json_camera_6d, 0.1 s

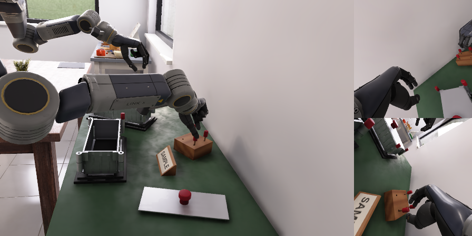R 55 37 805, 34 78 52, 0 -56 83, 23, tips 15 28 124, 24 66 125, 6 65 125, -10 40 66, -22 39 59. L -145 -199 1033, 31 87 39, -95 32 4, 20, tips 15 -29 125, 24 -64 126, 7 -64 126, -10 -40 66, -21 -39 60. Base. Camera 426, 8 -92 -38
{"right": {"position": [0.055, 0.037, 0.805], "rotation": [-0.939, 0.283, 0.194, 0.003, -0.558, 0.830], "gripper": 0.023, "thumb": [0.015, 0.028, 0.124], "index": [0.024, 0.066, 0.125], "middle": [0.006, 0.065, 0.125], "ring": [-0.010, 0.040, 0.066], "little": [-0.022, 0.039, 0.059]}, "left": {"position": [-0.145, -0.199, 1.033], "rotation": [0.088, 0.385, -0.919, -0.947, 0.318, 0.042], "gripper": 0.020, "thumb": [0.015, -0.029, 0.125], "index": [0.024, -0.064, 0.126], "middle": [0.007, -0.064, 0.126], "ring": [-0.010, -0.040, 0.066], "little": [-0.021, -0.039, 0.060]}, "base": [0.000, 0.000, 0.000]}

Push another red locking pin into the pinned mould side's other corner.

{"right": {"position": [0.054, 0.047, 0.811], "rotation": [-0.937, 0.289, 0.197, 0.002, -0.560, 0.829], "gripper": 0.014, "thumb": [0.015, 0.033, 0.124], "index": [0.024, 0.062, 0.125], "middle": [0.006, 0.060, 0.125], "ring": [-0.010, 0.040, 0.066], "little": [-0.021, 0.039, 0.059]}, "left": {"position": [-0.145, -0.199, 1.033], "rotation": [0.088, 0.384, -0.919, -0.947, 0.318, 0.042], "gripper": 0.020, "thumb": [0.015, -0.029, 0.125], "index": [0.024, -0.065, 0.126], "middle": [0.007, -0.064, 0.125], "ring": [-0.010, -0.040, 0.066], "little": [-0.021, -0.039, 0.060]}, "base": [0.000, 0.000, 0.000]}
